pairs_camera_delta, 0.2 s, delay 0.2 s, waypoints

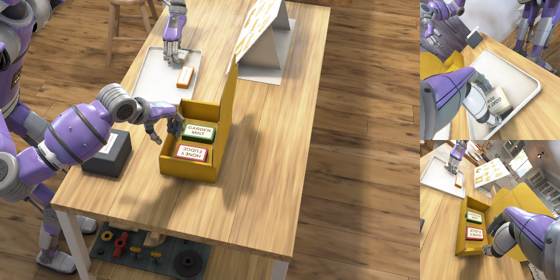R -119 -13 1290, 15 70 69, 67 -59 45, 29, tips 15 25 125, 21 69 125, 4 69 126, -12 69 122. L -128 -310 1753, 10 70 71, 29 -70 65, 68, tips 14 -4 124, 21 -87 126, 4 -87 125, -12 -88 122. Base. Camera 1088, 1 -69 -72

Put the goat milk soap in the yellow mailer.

R: position x=+2 y=+0 z=+2 rotation rx=-0.3 ry=+0.0 rz=-0.1 grip=-1 thumb thumb_x=+0 thumb_y=+0 thumb_z=-1 index index_x=+0 index_y=+0 index_z=+0 ring ring_x=+0 ring_y=-1 ring_z=+0 | L: position x=+0 y=+5 z=+7 rotation rx=-0.8 ry=-0.3 rz=+0.5 grip=-8 thumb thumb_x=+1 thumb_y=-6 thumb_z=+1 index index_x=+0 index_y=+3 index_z=+0 middle middle_x=+0 middle_y=+4 middle_z=+0 ring ring_x=+0 ring_y=+4 ring_z=+0 | base forward=+0 left=+0 turn_left=+0.0
